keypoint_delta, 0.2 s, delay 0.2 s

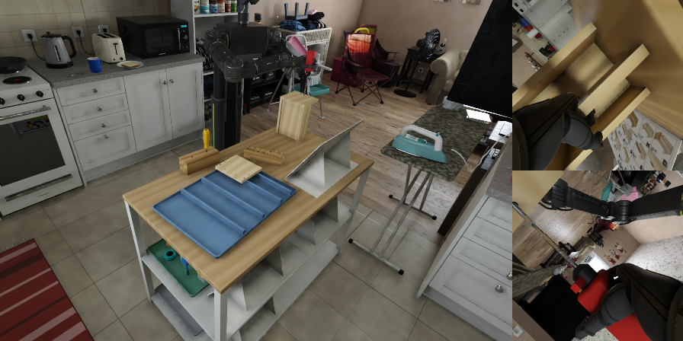R 365 434 1693, 98 4 -20, 19 9 98, 31, tips 12 -2 106, 22 45 100, 4 38 100, -12 40 99, -24 48 90. L 357 733 1643, 41 6 -91, 91 -12 40, 0, tips 6 -34 101, 17 -36 54, 4 -34 54, -8 -29 49, -20 -72 92. Base. Camera 1646, 4 57 82, 100 -7 0

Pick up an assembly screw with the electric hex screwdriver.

R500502500503502516497499486t497525502i495487493m501493495r504492494l504493497 L500502500504499502496500498t501495499i499501498m500500500r500497496l500500500 B500500500
